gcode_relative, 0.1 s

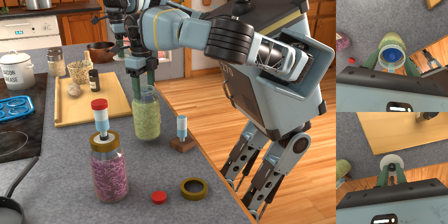R 500 -207 228, -1 -1 -100, 1 -100 1, 21. L 480 107 189, 0 -1 -100, -75 -67 0, 65. Base. Camera 667 1030 592, -24 -86 -46, -96 29 -3

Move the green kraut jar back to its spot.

T1 G91 G1 X0.0 Y0.0 Z0.0 A0.0 B0.0 C0.0 S0.0
T2 G91 G1 X2.6 Y-9.5 Z-0.3 A0.0 B0.0 C-2.9 S55.1
